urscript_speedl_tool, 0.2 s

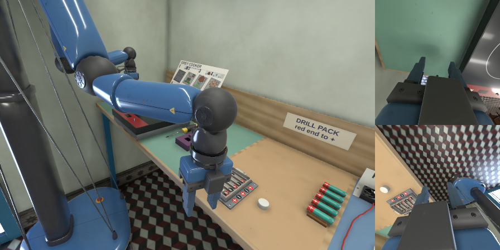R 52 327 286, 0 100 0, -93 0 -37, 48. L -330 323 1119, 0 100 0, 65 0 -76, 60. Base. Camera 1295, 3 43 90, 100 -7 0

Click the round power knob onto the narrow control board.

speedl(in_tool([-0.001, 0.001, -0.001, 0.00, 0.00, 0.00]), a=5) # right
rq_move(125) # right
speedl(in_tool([0.000, 0.000, 0.000, 0.00, 0.00, 0.00]), a=5) # left
rq_move(92) # left
set_base([0.038, -0.071, 0.17])
